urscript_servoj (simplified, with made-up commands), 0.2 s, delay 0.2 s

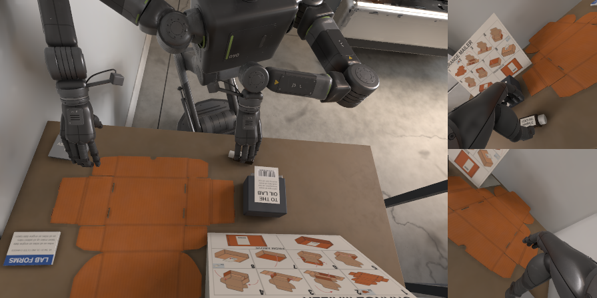R joints 62 138 -63 131 96 -38 19, 261 -522 935, -1 -5 -100, 96 -27 0, 96, tips 15 -12 123, 21 106 124, 4 106 125, -13 107 122, -28 104 102. L joints 98 0 -84 111 54 -96 87, 382 -138 901, 0 0 -100, -94 35 0, 61, tips 15 -11 125, 21 -86 126, 4 -88 125, -12 -88 122, -27 -90 109. Torso joints 193. Base. Camera 638 -360 1570, -35 24 -90, 37 92 10
right: servoj([1.0844, 2.4163, -1.1074, 2.2787, 1.6816, -0.6684, 0.3259])
right: rq_move(0)
right: set_thumb([0.015, -0.012, 0.123])
right: set_index([0.021, 0.106, 0.124])
right: set_middle([0.004, 0.106, 0.125])
right: set_ring([-0.013, 0.107, 0.122])
right: set_little([-0.028, 0.104, 0.102])
left: servoj([1.7054, -0.0027, -1.4594, 1.9418, 0.9461, -1.6712, 1.5200])
left: rq_move(92)
left: set_thumb([0.015, -0.011, 0.125])
left: set_index([0.021, -0.086, 0.126])
left: set_middle([0.004, -0.088, 0.125])
left: set_ring([-0.012, -0.088, 0.122])
left: set_little([-0.027, -0.090, 0.109])
set_torso([0.193])
set_base([0.000, 0.000, 0.0000])

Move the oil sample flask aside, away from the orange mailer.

right: servoj([1.1294, 2.4756, -1.3922, 2.1593, 1.5826, -0.5330, 0.2714])
left: servoj([1.6530, 0.1621, -1.4787, 2.0115, 0.9344, -1.4613, 1.2494])
left: rq_move(80)
left: set_thumb([0.015, -0.006, 0.124])
left: set_index([0.021, -0.087, 0.126])
set_base([0.000, 0.000, -0.0002])
